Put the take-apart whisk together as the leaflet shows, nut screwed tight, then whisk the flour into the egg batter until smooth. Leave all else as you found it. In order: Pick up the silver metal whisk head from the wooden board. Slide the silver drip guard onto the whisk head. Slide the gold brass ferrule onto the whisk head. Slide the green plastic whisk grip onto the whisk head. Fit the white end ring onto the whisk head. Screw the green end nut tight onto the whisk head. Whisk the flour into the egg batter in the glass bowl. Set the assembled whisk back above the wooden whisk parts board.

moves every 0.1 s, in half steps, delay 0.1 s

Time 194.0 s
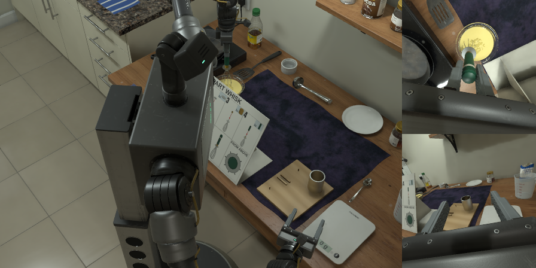C548 R577839472548501588588500452080e493827373 L516838674501600500494500400024e473732652

L547496405
L616500475
L592506564e573534527
L512506615e528514509
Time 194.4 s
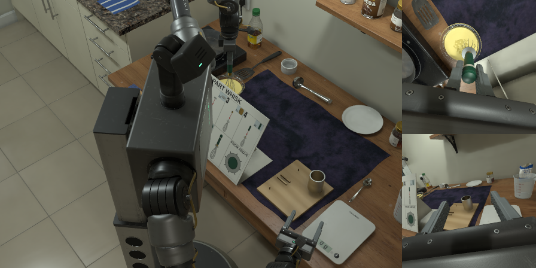C548 R577839471548501588588501452080e493827373 L526836661501600500493500400024e473731652

L421498573e459484487
L377492489e417466471
L435492408e435474476
L531496388e500498500
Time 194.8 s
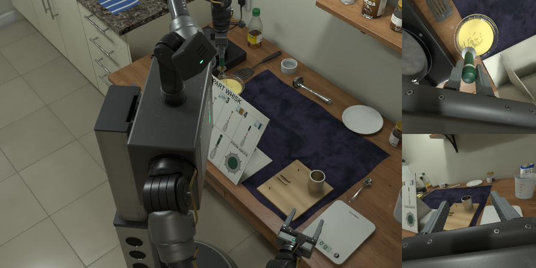C548 R577839472548501588588500452080e493827373 L512837670501600500494501400024e469730651

L602500459e565528524
L608504550
L526504602
L432502594
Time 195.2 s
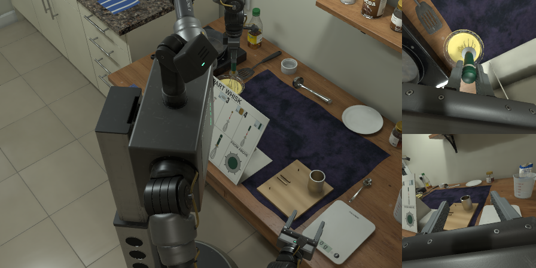C548 R578839471548501588588501452080e493827373 L529837666501600500493500400024e476733653

L389494506
L415492417e424470472
L511494392e482498495
L595498434e551528521
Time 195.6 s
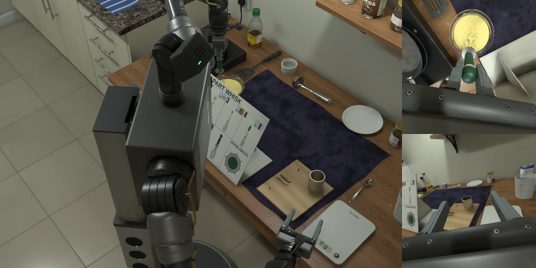C548 R576838472548501588588500452080e493827373 L512837664502600501494501400024e467728650

L605504530
L551506604
L450502594
L384496530e430470476
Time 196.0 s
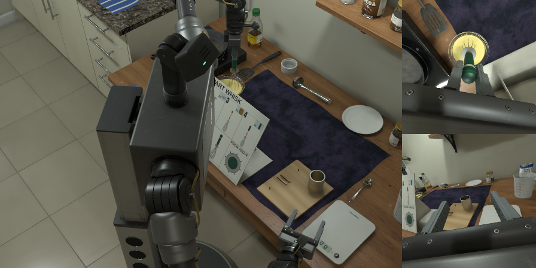C548 R578839472548502588588501452080e493827373 L528838671500600499494499400024e478733653

L408492436e422470473
L489492382e471490489
L579498426e540516515
L618502513
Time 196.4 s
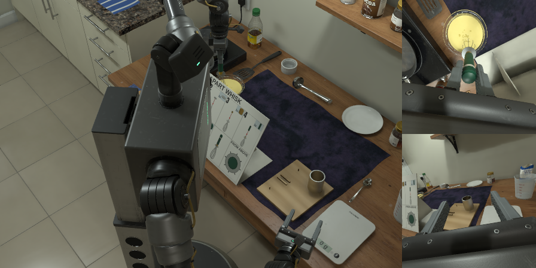C548 R576839471548501588588500452080e493827373 L518836659502600501493502400024e470730651

L561506589
L470504610
L398496541
L390492450e414466470
